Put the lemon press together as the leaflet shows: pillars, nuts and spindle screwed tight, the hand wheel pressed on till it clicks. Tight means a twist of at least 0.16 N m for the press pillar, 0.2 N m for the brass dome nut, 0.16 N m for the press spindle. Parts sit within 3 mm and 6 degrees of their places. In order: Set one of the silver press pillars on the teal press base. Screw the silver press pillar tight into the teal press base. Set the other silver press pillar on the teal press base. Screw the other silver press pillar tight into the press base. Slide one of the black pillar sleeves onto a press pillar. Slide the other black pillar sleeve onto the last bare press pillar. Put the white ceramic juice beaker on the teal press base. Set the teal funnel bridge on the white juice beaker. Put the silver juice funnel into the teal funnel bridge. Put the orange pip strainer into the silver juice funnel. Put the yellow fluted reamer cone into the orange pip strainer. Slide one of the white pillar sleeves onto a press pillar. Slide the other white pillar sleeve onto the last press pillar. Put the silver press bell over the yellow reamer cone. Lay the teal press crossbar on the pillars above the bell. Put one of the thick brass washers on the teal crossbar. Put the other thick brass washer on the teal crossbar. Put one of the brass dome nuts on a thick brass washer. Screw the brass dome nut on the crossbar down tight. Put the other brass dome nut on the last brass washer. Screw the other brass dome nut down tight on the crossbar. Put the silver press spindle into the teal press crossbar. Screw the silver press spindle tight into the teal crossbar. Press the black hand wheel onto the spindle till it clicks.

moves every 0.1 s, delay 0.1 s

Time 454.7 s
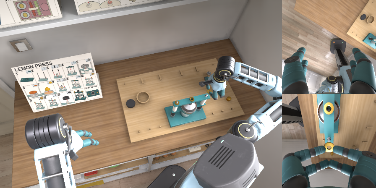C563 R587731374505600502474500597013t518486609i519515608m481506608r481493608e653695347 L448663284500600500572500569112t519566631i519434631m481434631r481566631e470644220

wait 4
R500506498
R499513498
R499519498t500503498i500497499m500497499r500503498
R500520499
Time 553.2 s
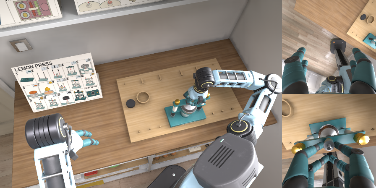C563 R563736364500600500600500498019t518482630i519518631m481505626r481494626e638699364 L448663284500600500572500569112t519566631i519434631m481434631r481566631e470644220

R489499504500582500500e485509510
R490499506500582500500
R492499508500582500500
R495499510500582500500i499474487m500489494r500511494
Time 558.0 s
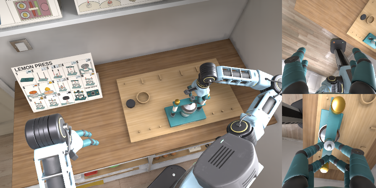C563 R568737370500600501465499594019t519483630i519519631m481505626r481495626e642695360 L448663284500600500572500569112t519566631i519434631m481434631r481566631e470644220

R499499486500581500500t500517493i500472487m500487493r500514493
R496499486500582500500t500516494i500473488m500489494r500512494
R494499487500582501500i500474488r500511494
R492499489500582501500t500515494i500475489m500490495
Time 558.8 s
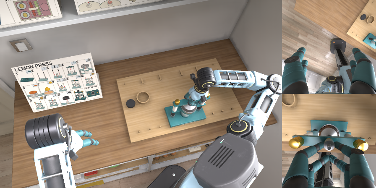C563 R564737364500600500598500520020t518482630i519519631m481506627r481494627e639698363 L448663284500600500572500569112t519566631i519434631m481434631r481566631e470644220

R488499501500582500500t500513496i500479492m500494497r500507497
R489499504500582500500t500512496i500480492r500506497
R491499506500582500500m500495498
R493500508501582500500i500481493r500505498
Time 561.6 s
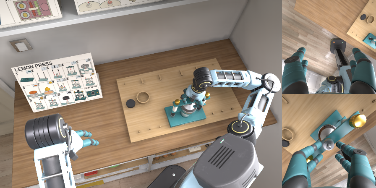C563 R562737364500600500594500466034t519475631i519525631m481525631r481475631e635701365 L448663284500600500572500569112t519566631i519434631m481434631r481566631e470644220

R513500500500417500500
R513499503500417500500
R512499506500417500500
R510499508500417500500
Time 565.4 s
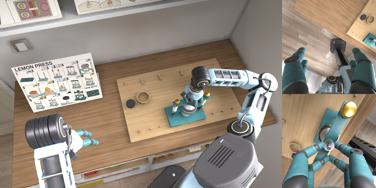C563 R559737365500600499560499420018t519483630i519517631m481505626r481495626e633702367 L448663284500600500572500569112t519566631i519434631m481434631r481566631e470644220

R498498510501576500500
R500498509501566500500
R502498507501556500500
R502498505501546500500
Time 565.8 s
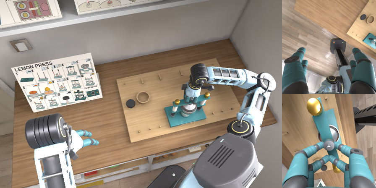C563 R559737369500600499487499401018t519483630i519517631m481505626r481495626e632703367 L448663284500600500572500569112t519566631i519434631m481434631r481566631e470644220

R503498504501540500500
R502498503500528500500
R502498501500517500500
hold
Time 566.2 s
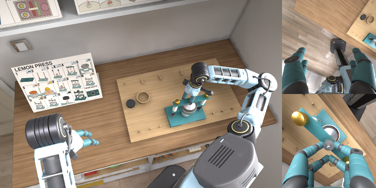C563 R559737371499600500449499414018t519483630i519517631m481505626r481495626e633702367 L448663284500600500572500569112t519566631i519434631m481434631r481566631e470644220

hold
hold
hold
R501498499500508500500
R502498500500517500500
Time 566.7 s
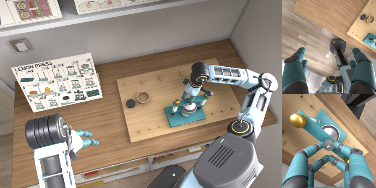C563 R559737371499600500446499416018t519483630i519517631m481505626r481495626e633702367 L448663284500600500572500569112t519566631i519434631m481434631r481566631e470644220

R503498501500524500500
R503498502500527499500
R504498501500528499500
R504498501500527499500
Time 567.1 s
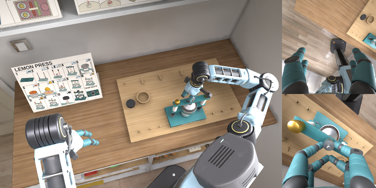C563 R560737371499600500430499429018t519483630i519517631m481505626r481495626e634702366 L448663284500600500572500569112t519566631i519434631m481434631r481566631e470644220

R503498500501520500500
hold
hold
hold
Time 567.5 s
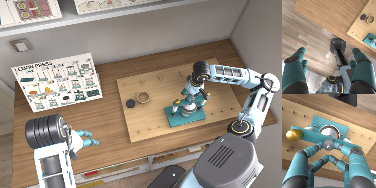C563 R561737372499600500416499446018t518483630i519517631m481505626r481495626e635701366 L448663284500600500572500569112t519566631i519434631m481434631r481566631e470644220

hold
hold
Re498498502
Re499495502
Re499491501
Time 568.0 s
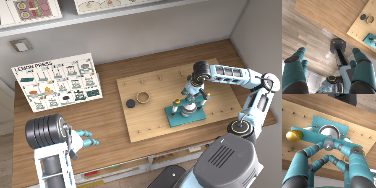C563 R561737372499600500415500447018t518483630i519517631m481505626r481495626e635701365 L448663284500600500572500569112t519566631i519434631m481434631r481566631e470644220

Re500490500 Le500500501
hold
Rt500531481i501454461e501489500 Le500500501
hold
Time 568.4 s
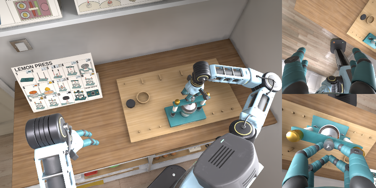C563 R561737372499600500415500447018t518483630i519517631m481505626r481495626e636699365 L448663284500600500572500569112t519566631i519434631m481434631r481566631e470644220

Re500491500 Le500500501
hold
Re500491500 Le500500501
hold
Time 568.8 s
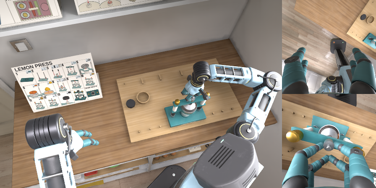C563 R561737372499600500415500447018t517482630i519517631m481505626r481495626e636696365 L448663284500600500572500569112t519566631i519434631m481434631r481566631e470644220

Re500491500 Le500500501
hold
Re499490500 Le500500501
hold
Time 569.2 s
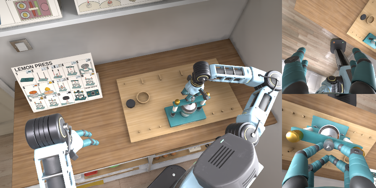C563 R561737372499600500415500447018t517482630i519517631m481505626r481495626e636694364 L448663284500600500572500569112t519566631i519434631m481434631r481566631e470644220

hold
hold
hold
hold
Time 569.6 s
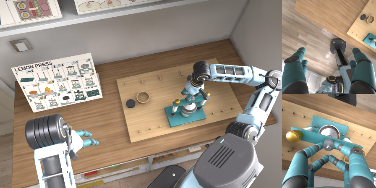C563 R561737372499600500415500448018t517482630i519517631m481505626r481495626e637693364 L448663284500600500572500569112t519566631i519434631m481434631r481566631e470644220

hold
Rt501525488i500462474m500476482r500524482
R500498499500499500500t500509497i500485494m500491495r500509495
Rt500499500i500501500m500501500r500499500
R500496499t500497500i500503500m500503500r500497500
R500486499500501499500t500495500i500504500m500504500r500496500
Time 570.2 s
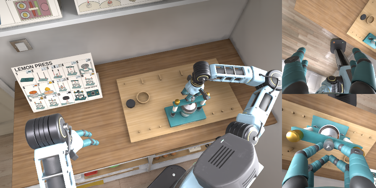C563 R561737372499600500415500447021t517481630i519518631m481506626r481494626e637693364 L448663284500600500572500569112t519566631i519434631m481434631r481566631e470644220

R500474499t500498500i500502500m500506502r500494502
R495464499500500500500t501492500i500508500m500514503r500486503
R487460501500497500500t501482501i500518500m500526504r500474504
R470471504500491500500t501485501m500525503r500475503
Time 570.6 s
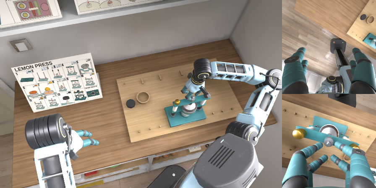C563 R560731372500600500415500447030t517476630i519522631m481513628r481487628e635690365 L448663284500600500572500569112t519566631i519434631m481434631r481566631e470644220

R453487506500484500500m500519502r500481502
R437508509500476500500t500497500e443467519
R427524510500470500500
R424537511500466501500t500499500r500497500
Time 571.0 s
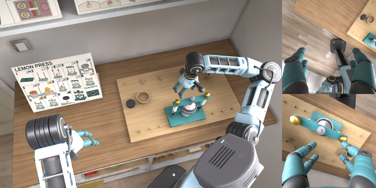C563 R549725374500600500423500436060t518462631i519538631m481537631r481463631e624681369 L448663284500600500572500569112t519566631i519434631m481434631r481566631e470644220

R424544511500463501500i500501500m500502500
R426550511501462502500r500499500
R427553510501462502500m500501500
R429556510501462502500
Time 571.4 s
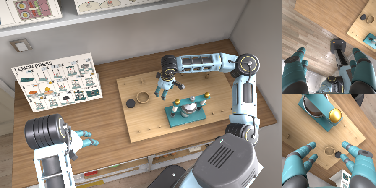C563 R525737378502600499451500413062t518461631i519539631m481539631r481461631e601678374 L448663284500600500572500569112t519566631i519434631m481434631r481566631e470644220

R430558510501462502500
R432560510501461502500
R434562509501462502500
R438564509501466502500
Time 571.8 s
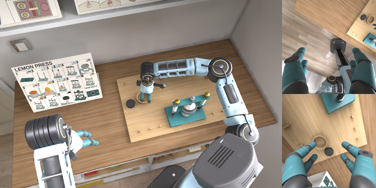C563 R503754381502600499489499401062t518461631i519539631m481539631r481461631e578685373 L448663284500600500572500569112t519566631i519434631m481434631r481566631e470644219

R445564508502472502500
R460558505502482502500
R476548503502490502500
R489532501
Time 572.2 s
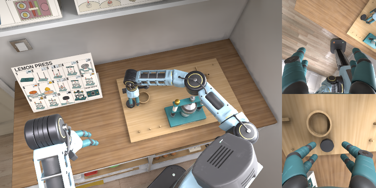C563 R485773383502600499521498402062t518461631i519539631m481539631r481461631e557699365 L448663283500600500572500569112t519566631i519434631m481434631r481566631e470644219

hold
hold
hold
hold
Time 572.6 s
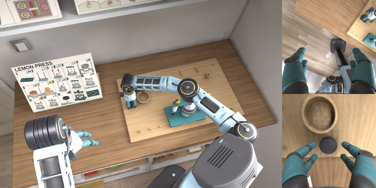C563 R482781384501600500524500403062t518461631i519539631m481539631r481461631e552705361 L448663283500600500572500569112t519566631i519434631m481434631r481566631e470644219

hold
hold
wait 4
R502500501
hold
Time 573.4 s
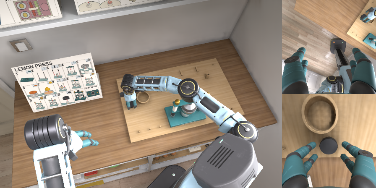C563 R482781384500600500525500403062t518461631i519539631m481539631r481461631e552705361 L448663283500600500572500569112t519566631i519434631m481434631r481566631e470644219

hold
hold
R502500499
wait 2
R502507499500499500500
R502514499
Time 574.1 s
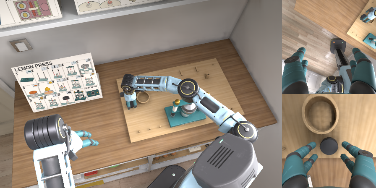C563 R482782384500600500525500403062t518461631i519539631m481539631r481461631e552705361 L448663283500600500572500569112t519566631i519434631m481434631r481566631e470644219

R502518499
R502517499
hold
hold
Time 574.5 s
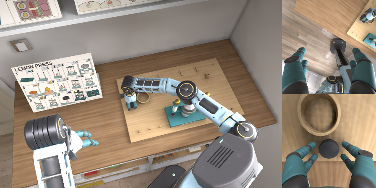C563 R482786384500600500525500403062t518461631i519539631m481539631r481461631e551708359 L448663283500600500572500569112t519566631i519434631m481434631r481566631e470644219

R502502499
Rt500506500i500494500m500494500r500506500
Rt500512500i500488500m500488500r500512500
Rt500512500i500488500r500512500
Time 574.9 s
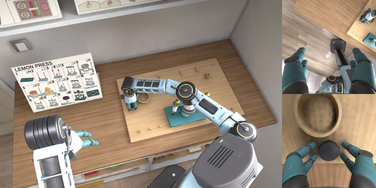C563 R482788384500600500525500403061t518461631i519539631m481539631r481461631e551709359 L448663283500600500572500569112t519566631i519434631m481434631r481566631e470644219

Rt500504500i500497500m500496500r500503500
Rt500510498i500485497m500485497r500515497
Rt500518494i500473491m500472491r500527491
Rt500524491i500464485m500463485r500536485
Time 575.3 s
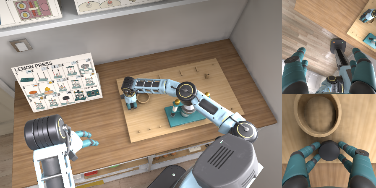C563 R482788384500600500525500403041t518471631i519529631m481530631r481471631e551709359 L448663283500600500572500569112t519566631i519434631m481434631r481566631e470644219

Rt500522492m500465486r500534486
hold
Rt500520493r500532486
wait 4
R502485500
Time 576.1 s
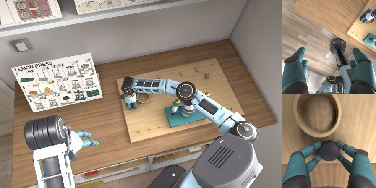C563 R482788384500600500525500403036t519474630i519527631m481528631r481474630e551709359 L448663283500600500572500569112t519566631i519434631m481434631r481566631e470644219

R504469500
R512447498
R521432495e533454525
R534425492e545449528
